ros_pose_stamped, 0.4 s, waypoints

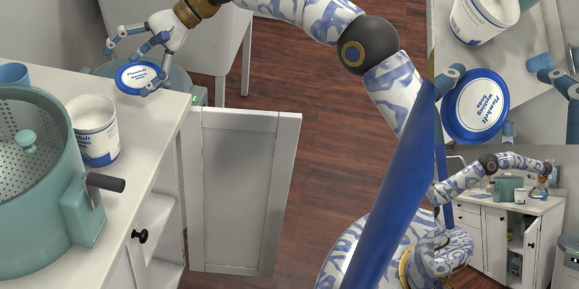R 197 701 1016, -50 62 -60, 50 78 38, 108, tips 0 -69 147, 47 27 147, -54 33 146. Camera -492 228 1654, 63 25 -73, 37 -93 1
pose: {position: {x: 0.1973, y: 0.7009, z: 1.0159}, orientation: {x: -0.173, y: -0.879, z: -0.284, w: 0.342}}
gripper: {position: 0.1084}
thumb: {thumb_x: 0.0000, thumb_y: -0.0689, thumb_z: 0.1465}
index: {index_x: 0.0468, index_y: 0.0272, index_z: 0.1466}
middle: {middle_x: -0.0541, middle_y: 0.0333, middle_z: 0.1461}

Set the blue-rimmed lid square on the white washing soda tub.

pose: {position: {x: 0.1343, y: 0.7060, z: 1.0835}, orientation: {x: -0.206, y: -0.872, z: -0.292, w: 0.334}}
gripper: {position: 0.0934}
thumb: {thumb_x: 0.0000, thumb_y: -0.0642, thumb_z: 0.1472}
index: {index_x: 0.0464, index_y: 0.0271, index_z: 0.1466}
middle: {middle_x: -0.0501, middle_y: 0.0273, middle_z: 0.1464}
